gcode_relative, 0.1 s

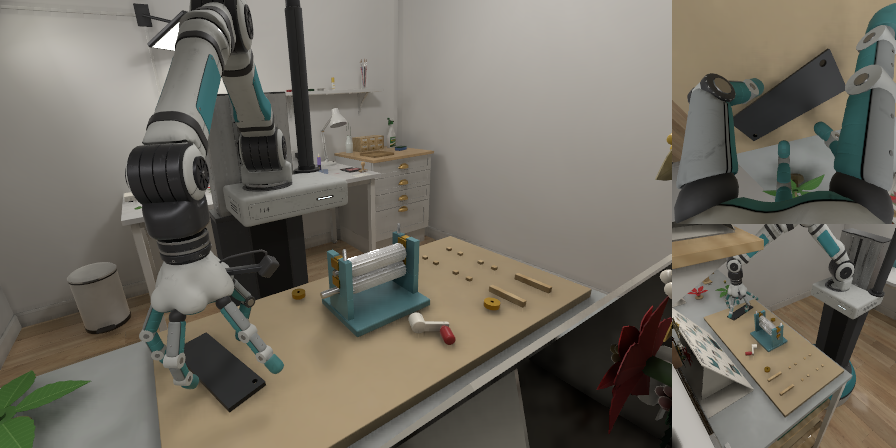R 567 -278 54, 0 0 -100, 29 -96 0, 85, tips 0 -50 147, 109 -35 132, 30 41 147, -30 41 147, -113 -37 129. Base. Camera 1000 -302 373, -82 46 -34, 50 86 -6

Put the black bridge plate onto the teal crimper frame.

G91 G1 X0.0 Y0.0 Z-6.1 A0.0 B0.0 C0.0 S75.9
M100 (thumb) 0.0 2.2 0.0
M100 (middle) -1.2 -1.7 0.0
M100 (ring) 1.2 -1.7 0.0
